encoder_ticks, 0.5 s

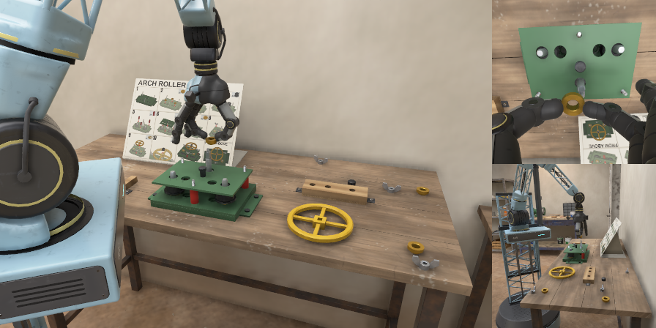R joints -19 21 35 123 -19 41 -73, 400 393 175, 2 0 -100, -77 64 -1, 25, tips 0 -26 158, 30 95 176, 0 22 160, -30 94 176. Torso joints 497. Base. Camera 244 -537 510, 24 88 -40, 96 -27 -1
1831,2283,2450,3449,1827,2513,1223,25,0,-26,158,30,95,176,0,22,160,-30,94,176,497,0,0,2048

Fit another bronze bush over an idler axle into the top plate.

1735,2264,2458,3557,1809,2430,1364,10,0,-18,154,30,95,176,0,10,155,-30,94,176,497,0,0,2048
